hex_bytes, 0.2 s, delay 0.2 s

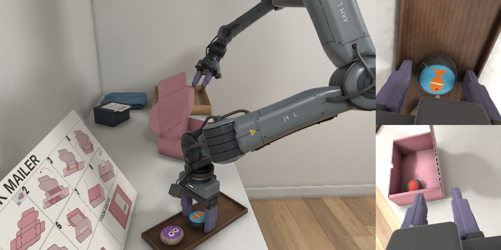R 51 342 1242, -41 57 -71, -86 0 50, 35. L 29 513 603, 0 100 0, 68 0 -73, 70. Base. Camera 535, 0 39 92, 100 -1 0

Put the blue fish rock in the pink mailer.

800800800800800800A1180080080080080080093B800800800
